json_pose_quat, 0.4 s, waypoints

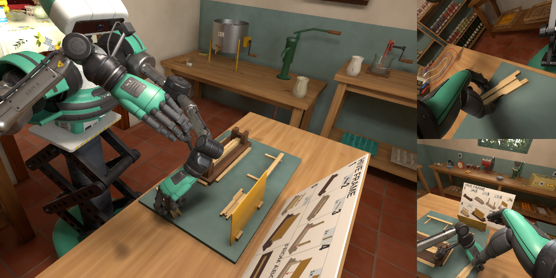R 478 -207 333, 20 46 -87, 96 -25 9, 96, tips 15 -12 123, 21 106 124, 4 106 125, -13 107 122, -28 104 102. L 475 -181 27, 0 -1 -100, 64 76 0, 39, tips 15 -20 125, 24 -74 126, 6 -73 126, -10 -40 66, -21 -39 59. Base. Camera 729 -674 629, -26 80 -54, 93 35 7
{"right": {"position": [0.478, -0.207, 0.333], "rotation": [0.123, -0.758, -0.599, -0.227], "gripper": 0.096, "thumb": [0.015, -0.012, 0.123], "index": [0.021, 0.106, 0.124], "middle": [0.004, 0.106, 0.125], "ring": [-0.013, 0.107, 0.122], "little": [-0.028, 0.104, 0.102]}, "left": {"position": [0.475, -0.181, 0.027], "rotation": [0.003, 0.343, 0.939, -0.003], "gripper": 0.039, "thumb": [0.015, -0.020, 0.125], "index": [0.024, -0.074, 0.126], "middle": [0.006, -0.073, 0.126], "ring": [-0.010, -0.040, 0.066], "little": [-0.021, -0.039, 0.059]}, "base": [0.000, 0.000, 0.000]}

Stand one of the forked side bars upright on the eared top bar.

{"right": {"position": [0.477, -0.207, 0.333]}, "left": {"position": [0.474, -0.181, 0.027], "rotation": [0.002, 0.343, 0.939, -0.004], "gripper": 0.028, "thumb": [0.015, -0.025, 0.125], "index": [0.024, -0.068, 0.126], "middle": [0.006, -0.068, 0.126], "little": [-0.022, -0.039, 0.058]}}
